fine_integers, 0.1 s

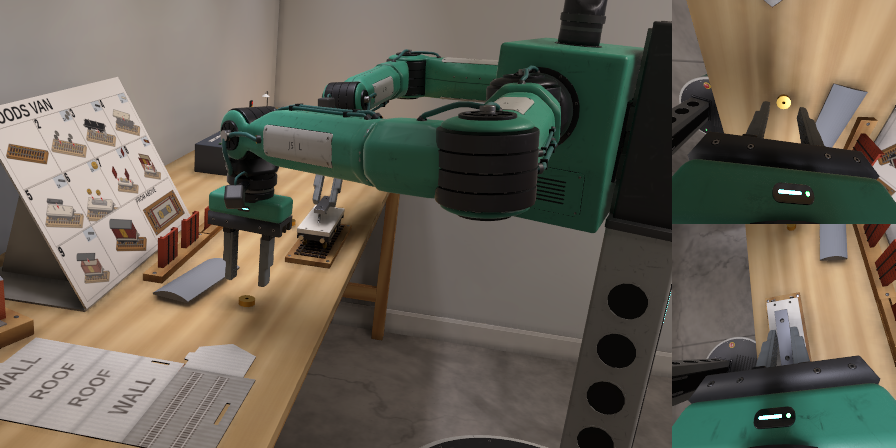R 406 240 91, -19 62 -76, 95 30 0, 19. L 364 543 52, 0 0 -100, 98 17 0, 41. Base. Camera -179 1354 463, 42 -85 -32, -88 -47 8
40584,24039,9103,-14913,-20349,-5463,1937,36411,54276,5160,20193,24046,6,4120,0,0,0

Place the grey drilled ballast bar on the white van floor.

40733,24247,8884,-15015,-20290,-5476,1358,36404,54282,5158,20197,24049,11,4120,0,0,0
